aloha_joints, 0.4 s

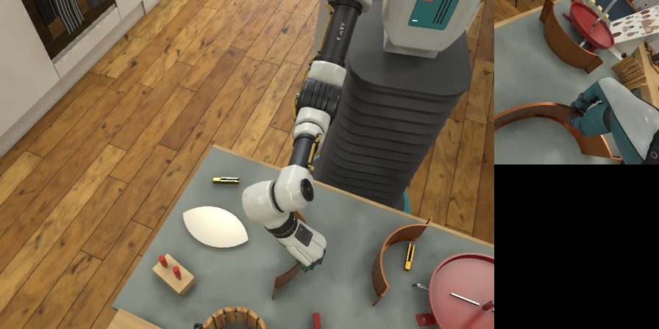R joints 49 7 58 41 -97 -75, 595 -189 57, 0 0 -100, 20 98 0, 0, tips 15 39 124, 23 50 125, 6 51 125, -10 40 63, -21 39 57. Torso joints 352. Base. Camera 989 -239 940, -57 -13 -81, -22 97 0
[0.853, 0.115, 1.011, 0.720, -1.696, -1.309, 0.00, 0.015, 0.039, 0.124, 0.023, 0.050, 0.125, 0.006, 0.051, 0.125, -0.010, 0.040, 0.063, -0.021, 0.039, 0.057, 0.352, 0.000, 0.000, 0.000]

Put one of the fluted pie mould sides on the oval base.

[0.848, 0.138, 1.113, 0.741, -1.748, -1.214, 0.00, 0.017, 0.060, 0.116, 0.020, 0.040, 0.121, 0.005, 0.041, 0.120, -0.010, 0.040, 0.059, -0.021, 0.040, 0.054, 0.352, 0.000, 0.000, 0.000]
